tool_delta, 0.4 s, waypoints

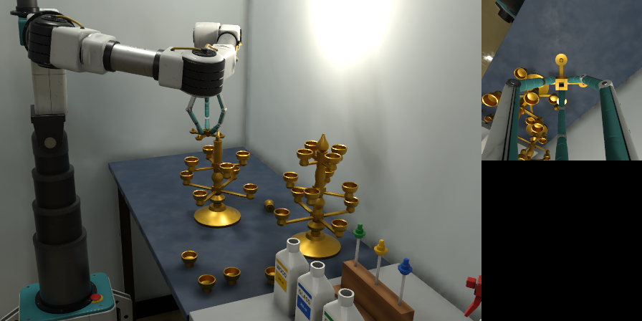R -94 500 1586, 0 100 1, 83 -1 56, 24, tips 0 -20 198, 16 10 199, -14 9 198. Base. Camera 719, 1 35 94, 100 -2 0

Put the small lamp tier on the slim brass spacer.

R375454429501500499485t500509498i489489495m507496498 B500500500
